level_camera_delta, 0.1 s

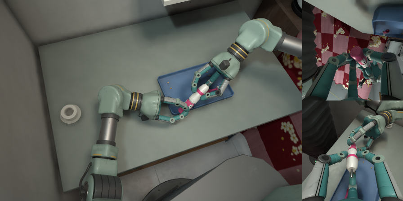R 185 656 340, -59 62 -51, -44 28 85, 26, tips 0 -22 147, 17 10 147, -19 11 147. L 137 691 289, 98 19 -9, -5 62 78, 15, tips 0 35 146, 4 -2 145, -5 -2 146. Camera 1616, 3 91 42, 100 -4 0

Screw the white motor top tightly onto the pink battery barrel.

R500500500471530476482t500509497i493496496m511493496 L501500500502497502512t500473489i472516475m529517474
